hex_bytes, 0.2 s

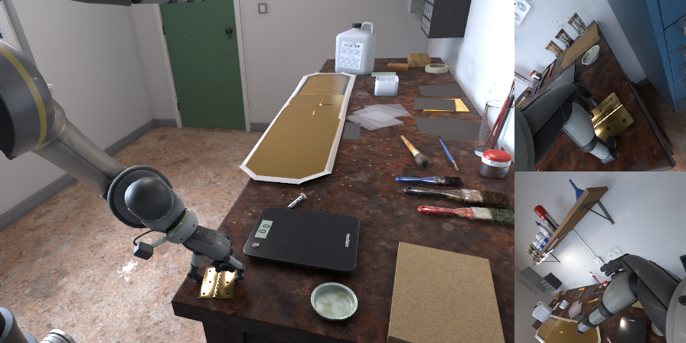R -90 -30 356, 22 16 96, 97 0 -22, 81, tips 13 -10 103, 18 89 104, 3 90 105, -11 90 102, -24 88 86. L -108 476 459, 0 100 0, -100 0 8, 39, tips 13 -4 97, 13 -74 97, 6 -36 63, -8 -34 56, -18 -33 51. Camera 481, -4 48 88, 100 8 0

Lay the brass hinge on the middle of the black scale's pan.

80080080080080080000080080080080080080080080080080080080080080080080480081480080080085C800800800800800800800800800800800800800800800
